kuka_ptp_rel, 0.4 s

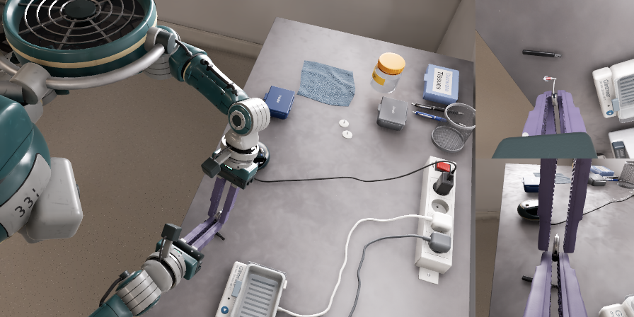R joints 54 17 -73 84 -98 26 -29, 394 146 82, 25 89 -38, 96 -27 0, 6. L joints 95 40 -99 70 118 -81 102, 398 162 102, -11 -37 -92, 96 -27 -1, 16. Torso joints 432. Camera 552 -283 909, -16 58 -80, 95 31 4

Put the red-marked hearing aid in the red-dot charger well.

R: GRIP(5.5)
L: GRIP(7.0)
